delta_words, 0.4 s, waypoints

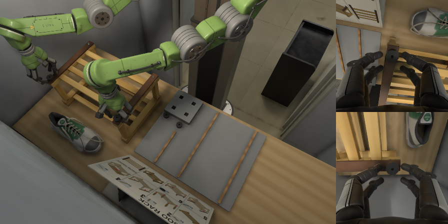R -564 812 656, 1 100 0, -54 0 -84, 40, tips 18 -28 147, 18 28 147, -18 28 147, -18 -28 147. L -227 812 453, 0 100 -1, -91 1 41, 41, tips 18 28 147, 18 -28 146, -18 -28 147, -18 28 146. Base. Camera 1024, -4 87 49, 100 4 0

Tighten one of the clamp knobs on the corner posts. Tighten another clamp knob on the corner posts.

R left 2 near 16 ccw 54t500500500i500500500m500500500r500500500 L left 15 ccw 54 open 1t500500500i500500500m500500500r500500500 B500500500
